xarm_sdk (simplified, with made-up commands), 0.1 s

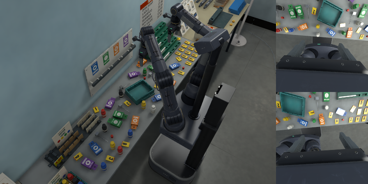R 353 -282 487, 0 0 -100, 0 -100 0, 103. L 383 42 487, 1 0 -100, 0 -100 0, 99. Base. Camera -203 1014 1533, 35 -53 -77, -83 -56 0
right.set_servo_cartesian([353.3, -282.1, 486.9, 179.9, -0.2, 0.0])
right.set_gripper_position(798)
left.set_servo_cartesian([383.3, 41.7, 487.2, -180.0, -0.4, 0.0])
left.set_gripper_position(765)
base.move(0.0, 0.0, 0.0)

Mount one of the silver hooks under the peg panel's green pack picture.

right.set_servo_cartesian([370.4, -277.9, 443.4, 179.9, -0.8, -0.6])
right.set_gripper_position(541)
left.set_servo_cartesian([396.7, 60.1, 442.9, -180.1, -1.9, 0.0])
left.set_gripper_position(512)
base.move(-0.1, 0.0, 0.0)
